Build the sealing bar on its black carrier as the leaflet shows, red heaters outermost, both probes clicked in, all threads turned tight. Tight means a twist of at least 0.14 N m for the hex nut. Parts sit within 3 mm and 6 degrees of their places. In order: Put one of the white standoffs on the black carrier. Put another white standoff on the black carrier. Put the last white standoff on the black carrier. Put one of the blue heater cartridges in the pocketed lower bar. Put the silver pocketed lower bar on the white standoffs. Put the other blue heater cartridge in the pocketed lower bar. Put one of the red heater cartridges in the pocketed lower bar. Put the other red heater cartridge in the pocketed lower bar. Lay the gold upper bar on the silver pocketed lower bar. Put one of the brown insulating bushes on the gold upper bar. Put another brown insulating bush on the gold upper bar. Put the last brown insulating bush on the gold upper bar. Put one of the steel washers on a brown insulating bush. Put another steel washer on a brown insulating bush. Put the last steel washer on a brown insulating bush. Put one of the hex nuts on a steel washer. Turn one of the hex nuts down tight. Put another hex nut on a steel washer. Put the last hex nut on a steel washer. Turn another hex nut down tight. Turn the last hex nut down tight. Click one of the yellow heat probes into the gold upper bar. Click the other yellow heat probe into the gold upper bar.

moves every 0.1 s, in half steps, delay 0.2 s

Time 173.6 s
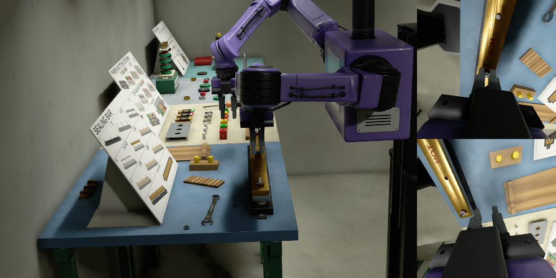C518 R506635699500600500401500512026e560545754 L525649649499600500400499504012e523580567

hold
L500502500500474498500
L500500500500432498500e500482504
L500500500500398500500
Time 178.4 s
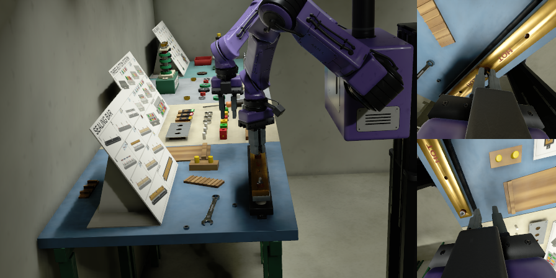C518 R506635700500600500401500512026e559544754 L525649650500600500594500535012e536542584

L500500500502620500500e469552461
L500500500502622500500
L500500500500622500500e475552469
L500500500500622500500
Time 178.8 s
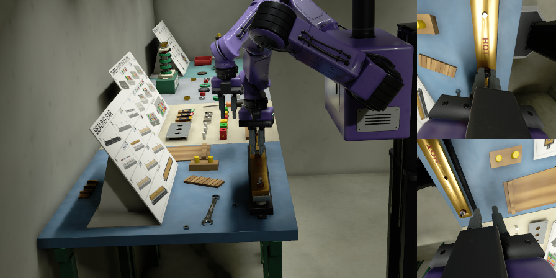C518 R506635700500600500401500512026e559544754 L525649650500600500590500456012e530552577

L500500500500622500500e479554475
L500500500500622500500
L500500500500622500500
L500500500500622500500e488548482
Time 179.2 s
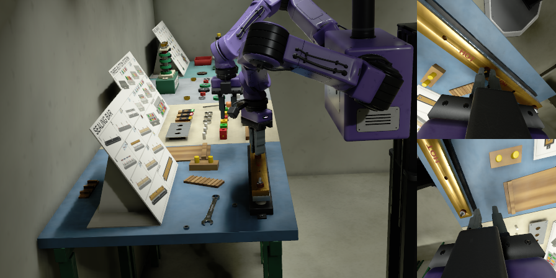C518 R506635700500600500401500512026e559544754 L525649650500600499539500408012e527559573

L500500500500622500500
L500500502500622498500e490550484
L500500502500622498500
L500500502502622500500e494546484
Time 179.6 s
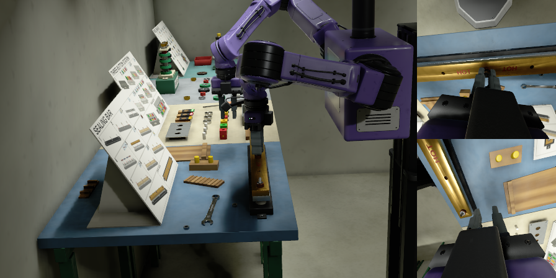C518 R506635700500600500401500512026e559544754 L525649650499600499459499409012e524568570

L500500502502622500500e494550486
L500500502502622500500
L500500502500598500500
L500500502500556500500
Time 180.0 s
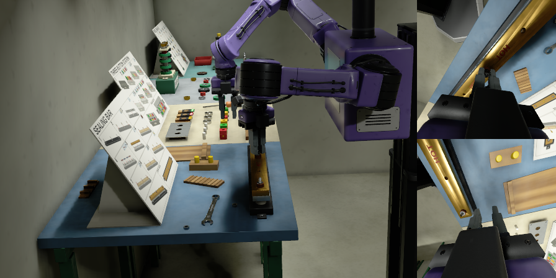C518 R506635699500600500401500512026e559544754 L525649649500600500406500467012e523577567

hold
hold
hold
L500500502502498500510
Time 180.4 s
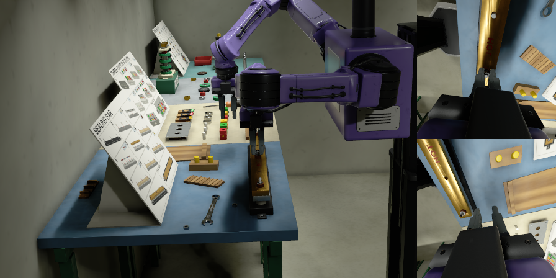C518 R506635699500600500401500512026e559544754 L525649649500600500401500512012e523581567

L500500502500498500508
hold
hold
L502500500500492500500
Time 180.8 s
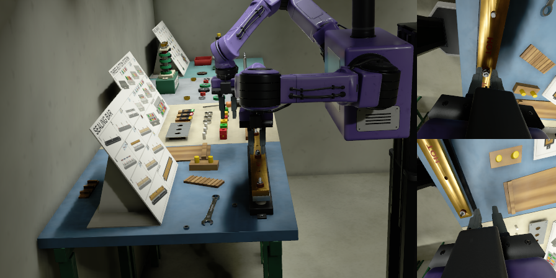C518 R506635700500600500401500512026e559544754 L525649650500600500401500511020e523581567

L502500500502456500500e502490498
L500500500502414500500
L500498500500388500500e504462506
L500498500500380500500
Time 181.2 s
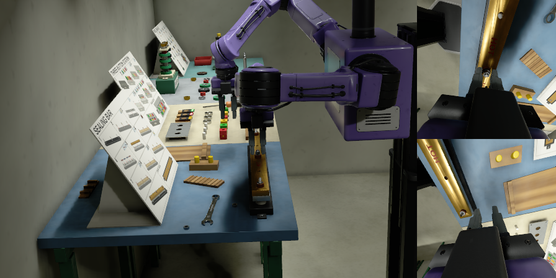C518 R506635700500600500401500512026e559544754 L525649650500600500400500493020e523580567

L500500500500378500500e504462510
L500500498500378500500
L500500498500380500500
L500500498500380500500e510454516
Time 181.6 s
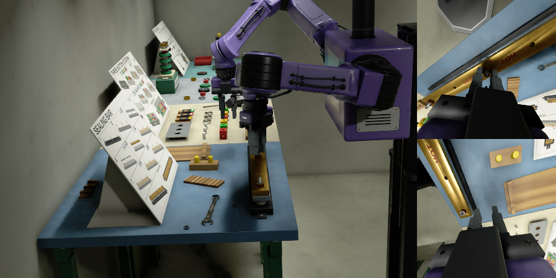C518 R506635700500600500401500512026e559544754 L525649650500600500443500418020e524571569

L500498500500380500500
L500498500500378500500e512456518
L500498500500380500500
L500500500500380500500
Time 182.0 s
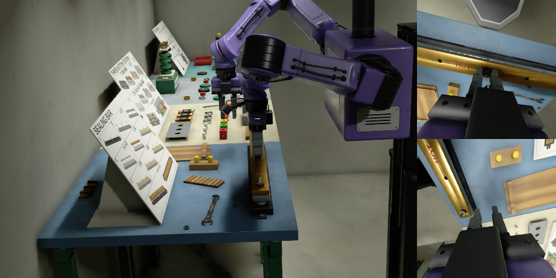C518 R506635700500600500401500512026e559544754 L525649650500600500520500402020e526561572

L500500500500380500500e519454524
L500500500500378500500
L500498500500380500500
L500498500500380500500e527454529
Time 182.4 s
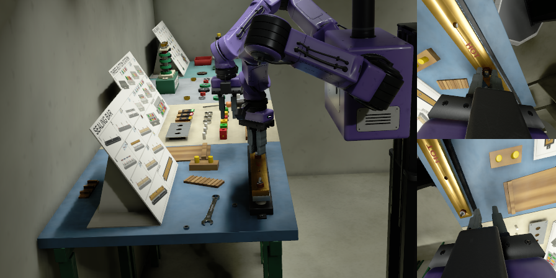C518 R506635700500600500401500512026e559544754 L525649650500600500584500446020e530552577

L500498500500380500500
L502500500500380498500
L500500500500380500500e535456539
L500500500500380500500
